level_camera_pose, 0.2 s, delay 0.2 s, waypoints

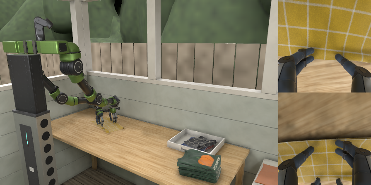R -280 831 2156, 0 100 0, 57 0 -82, 52, tips 0 -35 145, 12 35 146, -12 34 146. L -392 833 2078, 0 100 0, 57 0 -82, 52, tips 0 35 145, 12 -34 146, -12 -34 146. Base. Camera 1659, -1 25 97, 100 2 0
R430708789500600500557500418052t500500500i500500500m500500500 L402708770500600500557500418052t500500500i500500500m500500500 B500500500

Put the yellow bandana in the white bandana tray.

R430709789500600500558500418052 L402709769500600500557500418052i500499500 B500501500
